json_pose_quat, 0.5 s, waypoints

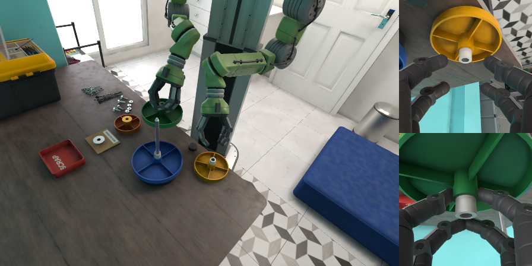R 421 -85 161, 56 -5 -83, 9 100 0, 19, tips 19 -17 146, 18 18 146, -18 5 142, -18 -5 142. L 419 128 102, 50 30 -81, -52 86 0, 39, tips 19 28 146, 18 -28 147, -18 -27 147, -18 27 147. Base. Camera 932 227 632, -69 -21 -69, -40 91 12
{"right": {"position": [0.421, -0.085, 0.161], "rotation": [0.295, 0.044, 0.954, -0.013], "gripper": 0.019, "thumb": [0.019, -0.017, 0.146], "index": [0.018, 0.018, 0.146], "middle": [-0.018, 0.005, 0.142], "ring": [-0.018, -0.005, 0.142]}, "left": {"position": [0.419, 0.128, 0.102], "rotation": [0.296, -0.255, 0.917, 0.083], "gripper": 0.039, "thumb": [0.019, 0.028, 0.146], "index": [0.018, -0.028, 0.147], "middle": [-0.018, -0.027, 0.147], "ring": [-0.018, 0.027, 0.147]}, "base": [0.000, 0.000, 0.000]}

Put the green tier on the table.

{"right": {"position": [0.394, -0.097, 0.066], "rotation": [0.295, 0.052, 0.954, -0.016], "gripper": 0.005, "thumb": [0.019, 0.009, 0.133], "index": [0.017, -0.021, 0.124], "middle": [-0.018, -0.020, 0.126], "ring": [-0.018, 0.020, 0.126]}, "left": {"position": [0.439, 0.095, 0.106], "rotation": [0.300, -0.193, 0.932, 0.061], "gripper": 0.041, "thumb": [0.018, 0.028, 0.147], "middle": [-0.018, -0.028, 0.147], "ring": [-0.018, 0.028, 0.147]}}
